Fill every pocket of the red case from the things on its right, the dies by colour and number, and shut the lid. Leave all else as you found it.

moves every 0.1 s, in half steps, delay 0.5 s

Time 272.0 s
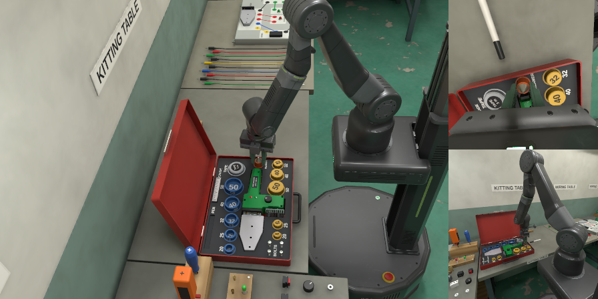C546 R502788511499600500595501470026e537644504

R502500500500500500510
R502500500500500500506
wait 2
R502496502
R500482502
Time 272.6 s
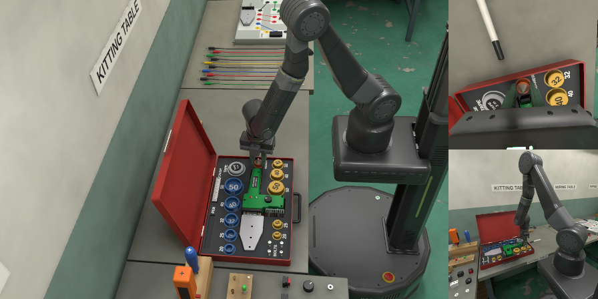C546 R502790511500600500595500470026e535645504

R501470506
R499472526500496500500
R498480553500492500500
R493486581500488500500
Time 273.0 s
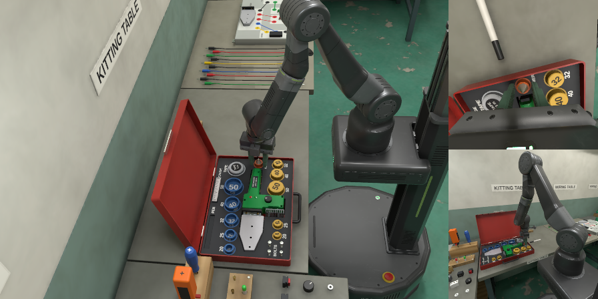C546 R502790511500600500595500470032e535645504

R490490598500484500500
R491496600500484500500
R492498591500486500500
R495500567502490500500
